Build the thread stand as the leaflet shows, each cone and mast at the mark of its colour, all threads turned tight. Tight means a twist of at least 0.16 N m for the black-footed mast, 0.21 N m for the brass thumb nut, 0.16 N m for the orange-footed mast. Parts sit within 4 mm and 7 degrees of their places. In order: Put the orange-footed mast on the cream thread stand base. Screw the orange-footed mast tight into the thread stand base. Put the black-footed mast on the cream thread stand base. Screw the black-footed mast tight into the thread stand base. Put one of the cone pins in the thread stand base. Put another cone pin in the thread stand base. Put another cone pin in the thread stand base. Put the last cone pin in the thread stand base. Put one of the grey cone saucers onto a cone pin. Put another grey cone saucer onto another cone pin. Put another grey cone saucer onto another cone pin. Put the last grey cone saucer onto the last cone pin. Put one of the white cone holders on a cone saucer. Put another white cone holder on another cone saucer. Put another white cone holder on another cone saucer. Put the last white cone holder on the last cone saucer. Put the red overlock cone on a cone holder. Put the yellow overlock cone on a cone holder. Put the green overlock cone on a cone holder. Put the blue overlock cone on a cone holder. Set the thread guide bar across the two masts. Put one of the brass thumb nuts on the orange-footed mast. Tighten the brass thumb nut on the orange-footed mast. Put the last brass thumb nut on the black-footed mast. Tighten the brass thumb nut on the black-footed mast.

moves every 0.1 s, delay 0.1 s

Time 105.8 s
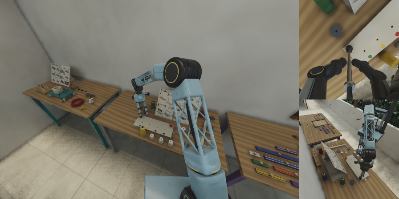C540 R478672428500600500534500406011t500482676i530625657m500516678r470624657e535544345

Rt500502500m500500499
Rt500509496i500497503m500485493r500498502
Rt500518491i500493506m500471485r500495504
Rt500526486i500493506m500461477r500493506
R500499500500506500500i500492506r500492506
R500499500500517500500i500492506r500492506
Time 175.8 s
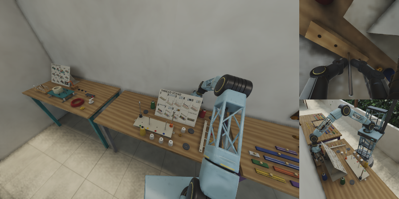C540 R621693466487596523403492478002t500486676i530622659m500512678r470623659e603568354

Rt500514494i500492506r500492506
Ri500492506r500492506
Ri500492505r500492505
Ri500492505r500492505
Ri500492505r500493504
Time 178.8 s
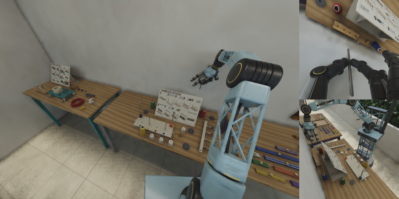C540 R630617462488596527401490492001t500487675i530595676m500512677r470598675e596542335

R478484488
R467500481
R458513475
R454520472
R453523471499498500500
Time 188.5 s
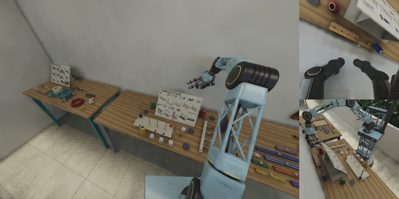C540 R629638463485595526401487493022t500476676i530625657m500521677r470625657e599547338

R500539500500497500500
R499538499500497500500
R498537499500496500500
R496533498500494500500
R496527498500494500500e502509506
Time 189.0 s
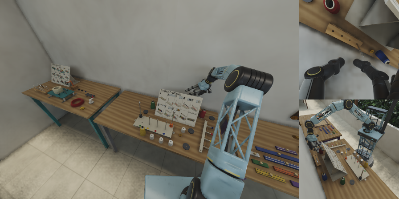C540 R628659463484596524402487486022t500476676i530625657m500521677r470625657e603553342

R497520498500496500500
R497514499500497500500
R499507499500498500500
hold
hold
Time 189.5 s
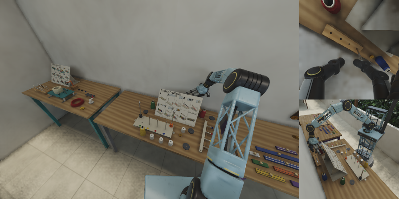C540 R627667462482596523403487480022t500476676i530625657m500521677r470625657e604557345

hold
R498507500500498500500
R495514501500497500500
R493518502499496500500
R491518502499496500500
R489518503499496499500
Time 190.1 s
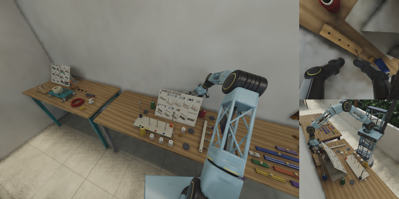C540 R625673463481596521404486475022t500476676i530625657m500521677r470625657e605560347

R487518504499497499500
R485515506
R484512507500500499500
R482509508499501498500
R480507509499503498500
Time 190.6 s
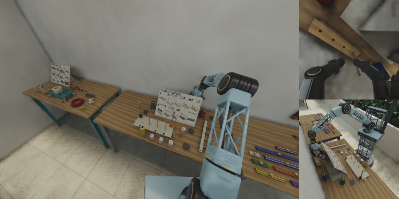C540 R618681465481596520405487472022t500476676i530625657m500521677r470625657e603564351

R482505511499506497500
R485506511499507496500t500501500
R490513508500505497500t500502500m500498500
R496520503t500510497i500496504m500485495r500497502
R500519501500501499500t500502500i500500501m500498500r500499500
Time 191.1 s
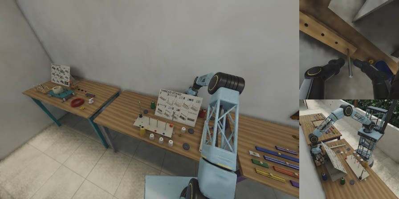C540 R610687470488597519402492481019t500477675i530625657m500520677r470625657e595567357

R500514500t500506498i500498502m500492497r500498501
R499508500t500497502i500501499m500506503r500502498
Ri500502498
hold
hold
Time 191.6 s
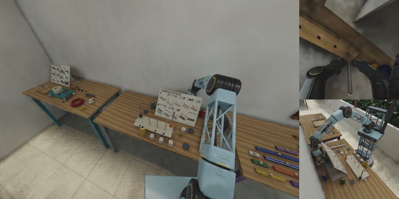C540 R609692471489598519402493482015t500480676i530622659m500517678r470624657e594569358

hold
hold
hold
hold
R499499500t500502500i500502498m500499500
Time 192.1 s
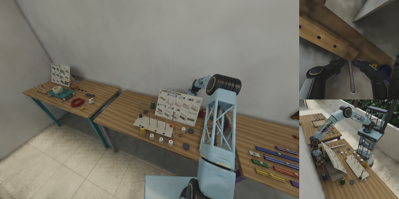C540 R609692471489598519402493482016t500479676i530622659m500518678r470624657e594569358

Rt500506500m500495500
R499500499
Rt500506500m500495500
Rt500506500i500503497m500495500
Rt500506500m500498500
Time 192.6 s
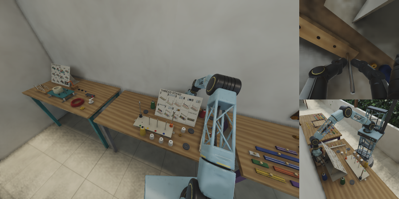C540 R609692470489598519402493482007t500484676i530621660m500514678r470624657e594568358

Rt500505497i500502498m500492496r500499501
Rt500510495i500499501m500483492r500496503
Rt500514492i500495504m500475487r500493506
Ri500493506m500477489r500492506
Rt500514493i500492506m500477489r500492506
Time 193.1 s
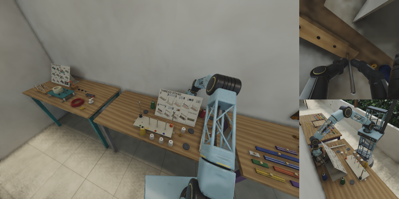C540 R609692470489598519402493482002t500487676i530619662m500512678r470621660e594568358

Rt500514494i500493505r500492506
Ri500495503r500492505
R500498500i500499501r500492505
R500492500r500492505
R500484500i500503498r500493504
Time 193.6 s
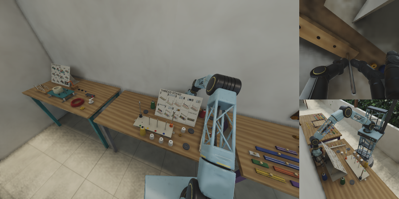C540 R609692470489598519402493482002t500487675i530605672m500512678r470608668e594568358

R502480498500498501500r500493504
R504480495500496502500r500493504
R511486491501495503500
R516491489501494504500r500495503
R520494489501495503500
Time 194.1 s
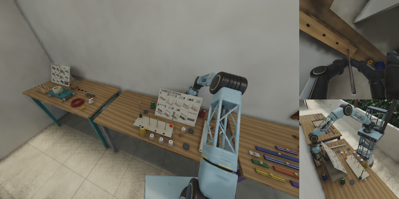C540 R611683469486597519403491477002t500487675i530605672m500512678r470598674e597564354

R520493491501496502500
R517489492501499502500
R517486493
R515483494500502501500
R512481496501504501500e500490493
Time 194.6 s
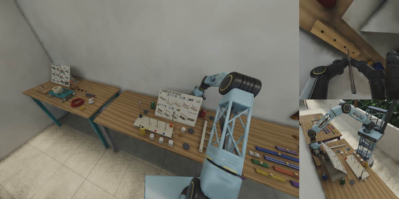C540 R621678464481596520405487472002t500487675i530605672m500512677r470595676e605562349

R510478497501505501500
R509476498500506500500
R508470501500507500500
R506465502501508500500
R505462502501507500500
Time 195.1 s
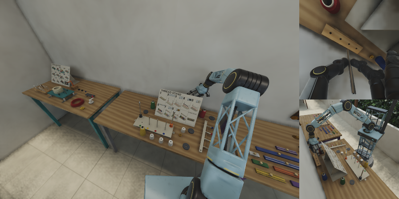C540 R627666463482596523403486482002t500487675i530605672m500512677r470595676e604556344

R503461502500506499500
R502461501500504500500
R500460500500503500500
R501461499
R499461500500501500500
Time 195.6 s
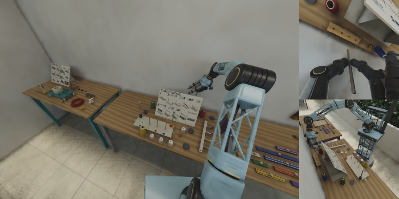C540 R629645463485595526401487492002t500487675i530605672m500512677r470595676e600549340

R499463499
R499464499
R492473497500499500500
R482483494
R466488487499498500500
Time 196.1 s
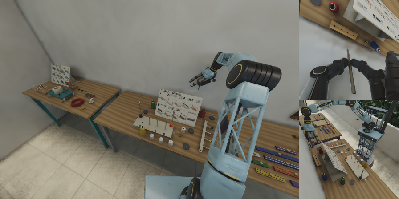C540 R627626463485595526401487492002t500487675i530605672m500512677r470595676e597544337

R452488482499498499500
R444489480499497499500
R442489480499497500500e470474478
R443489480499497500500
R442489479499497500500
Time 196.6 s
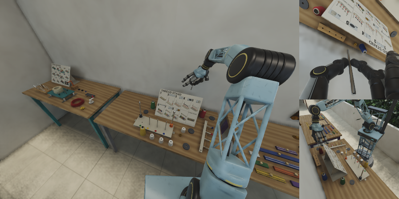C540 R602620454485596525401488488002t500487675i530605672m500512677r470595676e585531326

R443489478499497500500
R443489479499497500500
R442489480499497500500
R442489479499498500500
R443489479499498500500
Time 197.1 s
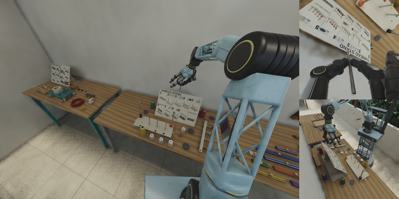C540 R571614443485596524402489483002t500487675i530605672m500512677r470595676e571520314

R443489479499497500500
R443490480499497500500
R443489480499497500500
R443489479499497500500
R442489479499497500500
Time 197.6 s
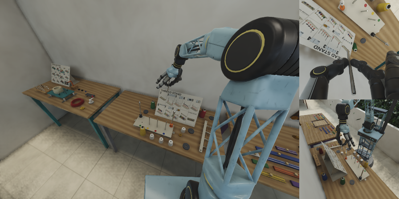C540 R540608431484596522403489479002t500487675i530605672m500512677r470595676e561514304

R443490480499497500500
R443489480500497500500
R442492479500497500500
R443497479499497500500
R445508481499496499500
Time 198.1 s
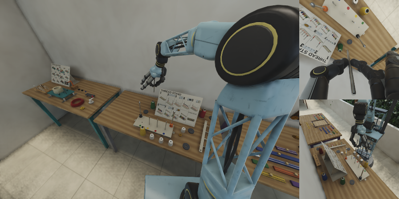C540 R509603420484597521404490474002t500487675i530605672m500512677r470595676e553512297

R449520482499496499500
R459534485499496500500
R470547489500496500500
R483556495500497500500
R491560497500497500500
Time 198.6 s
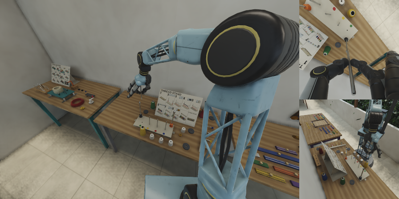C540 R484617411485597518406491467002t500487675i530605672m500512677r470595676e547513301

R498562499500497500500
R501562500500497500500
R501562501500497500500
R502562501500497500500
R502561500500498500500e490518530
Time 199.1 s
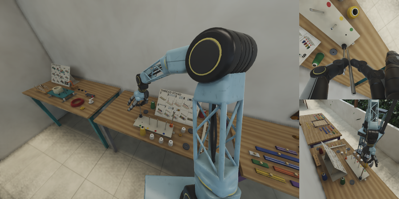C540 R481650410485597517408492462002t500487675i530605672m500512677r470595676e544520316

R502560500500498500500
R501553500501498500500
R502545501501498500500
R502530500
R501519500500499500500
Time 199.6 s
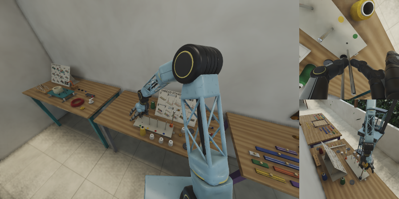C540 R482680410484597516409492459002t500487675i530605672m500512677r470595676e539531331

R501509500
hold
hold
R502501497
R503503495
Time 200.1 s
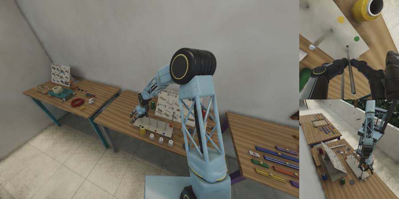C540 R482685410484597516410492458002t500487675i530605672m500512677r470595676e538533334

R503503495
R503502496
R502504498
R500506499
R499507500
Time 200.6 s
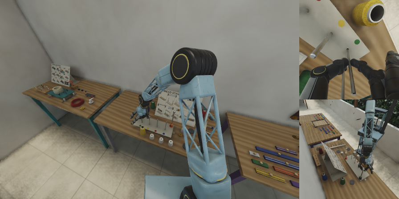C540 R483687408484597516410492458002t500487675i530605672m500512677r470595676e538533334

R500506500
hold
hold
R500500500
hold
hold
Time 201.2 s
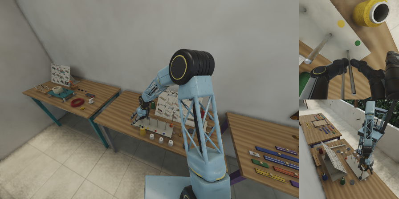C540 R483690408484597516410492458002t500487675i530605672m500512677r470595676e538534335

R501502499
R502505499
R502507500
R501507500
hold
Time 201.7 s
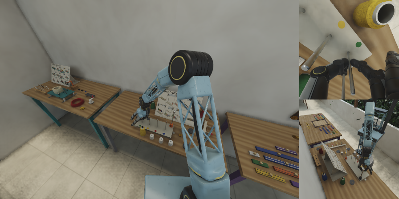C540 R483692408484597516410492458002t500487675i530605672m500512677r470595676e537535336

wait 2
Rt500510496i500502499m500482492
Rt500503499i500501500m500494498
Rt500499500m500501500
hold
Rt500499500
R500501500m500500499
Rt500497500m500502500
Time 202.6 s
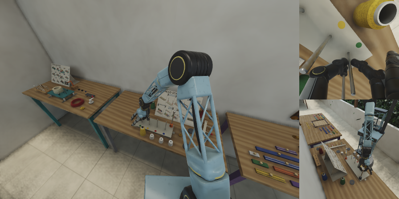C540 R483693408484597516410492458006t500485676i530605672m500514678r470595676e537536337

Rt500492500i500507495m500507500r500510495
Rt500490499m500508500r500517491
Rt500493500i500513490m500505500r500522486
Ri500511492
Rr500513490
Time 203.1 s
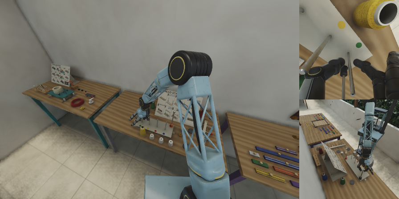C540 R483693408484597516410492458022t500477675i530610669m500521678r470614666e537536337

R500498500i500513489
R500490500i500509492r500505496
R501480500i500505496r500502498
R501468500i500505496
R500460499499500499500
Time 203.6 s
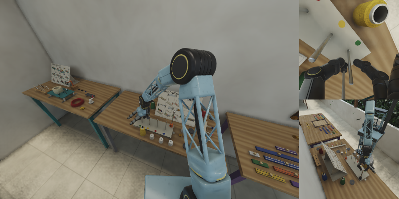C540 R484685408484597516410492458022t500476676i530622659m500521678r470624658e539532333

R499458500494500494500
R498462501489500489500
R498473503489500489500
R499482502491500491500
R500491500
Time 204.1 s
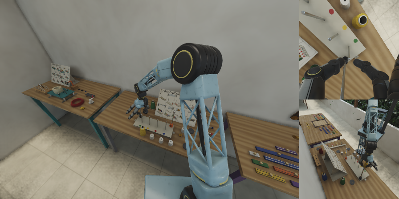C540 R484668408497600504409499458022t500476676i530623659m500521678r470624657e538529328

R499498500498500498500
hold
hold
hold
Rt500510501i500491508m500498503r500490508
Rt500529501i500459525m500499507r500455527
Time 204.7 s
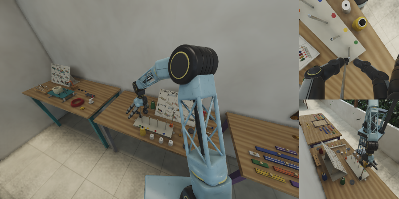C540 R483667408500600500409500458022t500476676i530623659m500521678r470624657e536530330

Rt500552493i500424531m500493510r500421533
Rt500559483i500404520m500490507r500411523
Rt500549479i500432507m500491503r500426507
Rt500534481m500488500r500457499
Rt500525483i500491498m500484499
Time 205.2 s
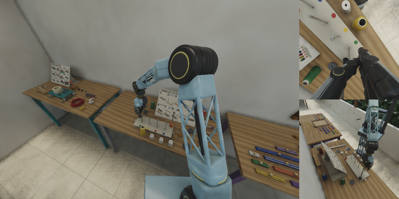C540 R483667408500600500409500458000t500519676i530522691m500534691r470532691e536530330

Rt500515489i500491496m500481497r500491496
Rt500500497i500497486m500470484r500491484
Rt500485500i500497463m500471462r500494463
Rt500477500i500508451m500481448r500506454
Rt500479501i500515461m500482455r500511465
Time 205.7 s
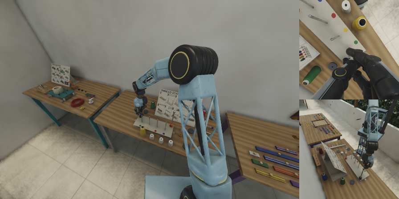C540 R483667408500600500409500458000t500521673i530499672m500534683r470502672e536530329

Rt500481505m500481464
Rt500489502m500496487r500506495
Rt500495500i500503498m500500495r500504496
R501499500t500497501m500499496r500502496
R502494499501499500500t500501500
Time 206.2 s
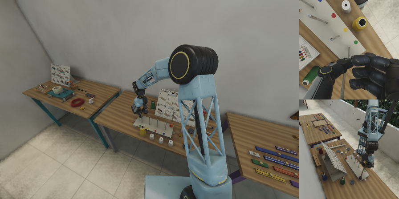C540 R483667408500600500409500458000t500501673i530514633m500517637r470513636e536530330

R504488496501498499500t500500502m500499498
R513489490502498499500m500499499r500500499
R523495483503497499500m500499499
R535500475504496499500m500499499e511481471
R542503469504496499500m500499499
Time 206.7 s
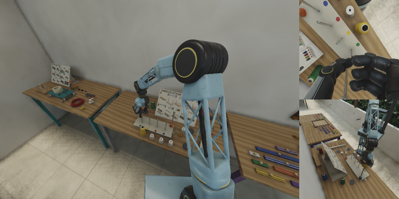C540 R489663404501600503411502455000t500499675i530514633m500516633r470514632e539525323

R546506466504496499500t500501500m500499499
R548507466504495498500
R549507467504495498500
R549506469504495498500
R552506473504495499500
